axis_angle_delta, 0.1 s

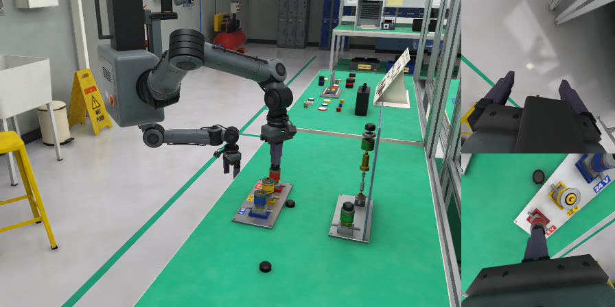R 307 -568 912, 0 0 -100, -99 -11 0, 0. L 461 41 564, 0 0 -100, 0 -100 0, 94. Base. Camera -407 -1630 1468, 42 82 -39, 89 -46 0

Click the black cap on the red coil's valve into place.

right position: 0.0 0.0 -0.7; rotation: 0.81 0.58 -0.13 0.1; gripper: 0.0
